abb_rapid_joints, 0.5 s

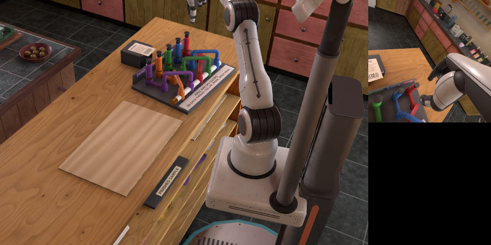R joints 62 40 59 -20 50 -2, 447 -715 264, 0 -3 -100, 36 -93 3, 32, tips 21 29 177, 21 103 178, 9 62 106, -14 57 93, -31 55 85. Torso joints 575. Base. Camera 84 1125 1234, 15 -74 -65, -97 -23 5
MoveAbsJ [61.7,40.3,58.9,-20.1,49.7,-2.2], vmax, fine, tool0;
g_MoveTo 31.6;
Set_thumb [21.2,29.4,176.8];
Set_index [21.5,102.9,178.3];
Set_middle [9.1,61.8,105.5];
Set_ring [-13.7,56.9,93.4];
Set_little [-30.6,55.5,84.7];
Set_torso [574.9];
Set_base [0.0,0.0,0.0];

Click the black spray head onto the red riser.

MoveAbsJ [61.8,33.6,65.2,-20.2,51.0,-3.1], vmax, fine, tool0;
g_MoveTo 31.4;
Set_thumb [21.3,30.0,176.6];
Set_index [21.3,102.8,177.5];
Set_middle [9.1,61.7,105.5];
Set_ring [-13.9,56.9,92.8];
Set_little [-30.3,55.5,84.8];
